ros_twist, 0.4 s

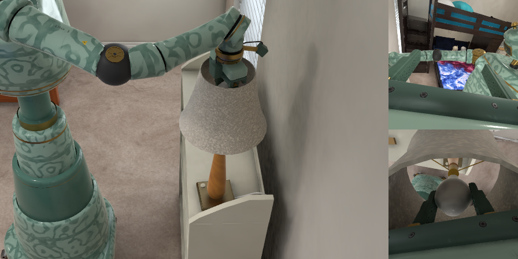R 568 -249 420, 0 0 -100, 40 -92 0, 55. L 388 115 873, -32 -94 -7, -95 32 2, 110. Camera 407 -1314 1339, 6 71 -70, 100 -5 3

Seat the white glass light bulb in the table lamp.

right_twist: {linear: {x: -0.002, y: 0.001, z: -0.037}, angular: {x: 0.00, y: 0.00, z: 0.00}}
right_gripper: {position: 0.049}
left_twist: {linear: {x: 0.000, y: 0.000, z: 0.000}, angular: {x: 0.00, y: 0.00, z: 0.00}}
left_gripper: {position: 0.110}
